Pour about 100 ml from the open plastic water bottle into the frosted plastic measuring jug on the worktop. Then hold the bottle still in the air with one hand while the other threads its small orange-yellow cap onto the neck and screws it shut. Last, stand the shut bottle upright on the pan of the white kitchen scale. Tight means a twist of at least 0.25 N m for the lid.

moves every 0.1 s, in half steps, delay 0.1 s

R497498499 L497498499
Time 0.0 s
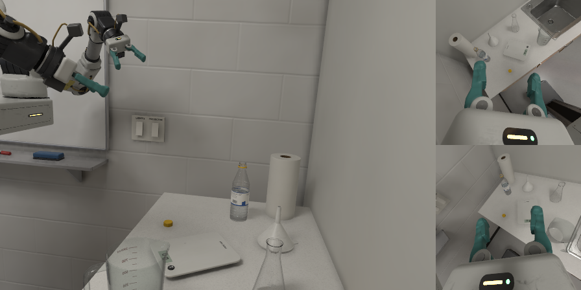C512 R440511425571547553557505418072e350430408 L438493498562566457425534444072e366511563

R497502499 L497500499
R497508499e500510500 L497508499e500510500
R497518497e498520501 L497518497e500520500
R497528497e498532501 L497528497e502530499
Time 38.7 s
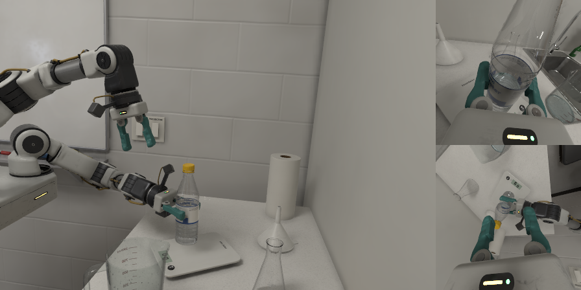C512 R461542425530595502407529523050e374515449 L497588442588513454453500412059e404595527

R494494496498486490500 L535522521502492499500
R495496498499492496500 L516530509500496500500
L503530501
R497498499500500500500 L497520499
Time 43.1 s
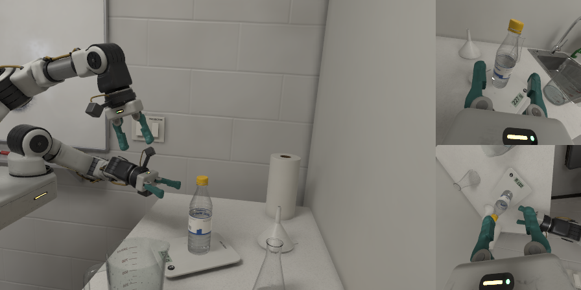C512 R461542424534594503407533517050e372514450 L478580457589513457456500410072e391595542

L497498499
hold
hold
hold
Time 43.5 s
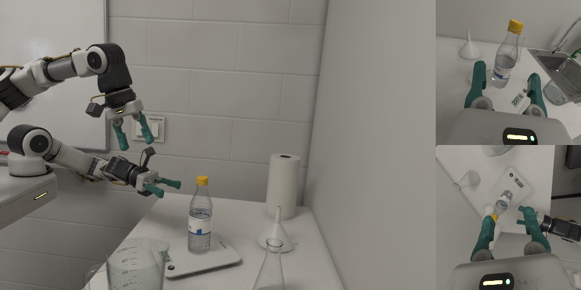C512 R461542424534594503407533517050e372514450 L478580457589513457456500410072e391595543

hold
hold
hold
hold
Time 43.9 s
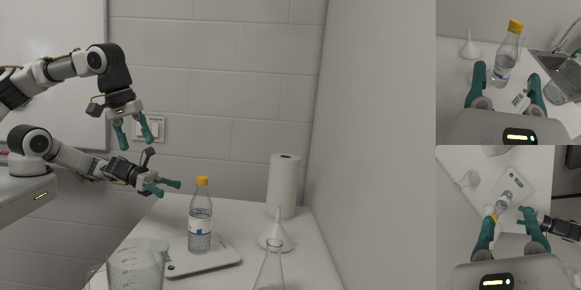C512 R461542424534594503407533517050e372514450 L478580457589513457456500410072e391595543

hold
hold
hold
hold
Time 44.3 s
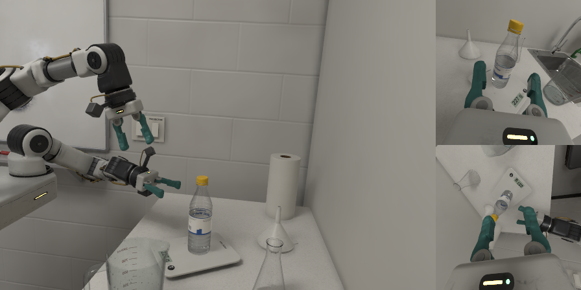C512 R461542424534594503407533517050e372514450 L478580457589513457456500410072e391595543

hold
hold
hold
hold
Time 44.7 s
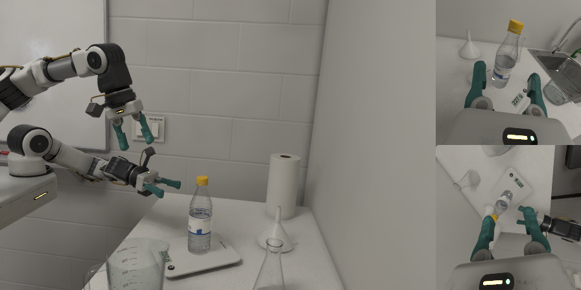C512 R461542424534594503407533517050e372514450 L478580457589513457456500410072e391595543

hold
hold
hold
hold
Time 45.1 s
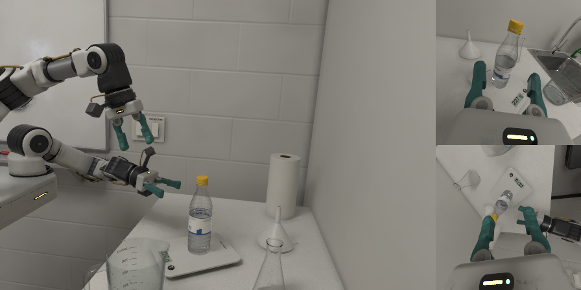C512 R461542424534594503407533517050e372514450 L478580457589513457456500410072e391595543

done
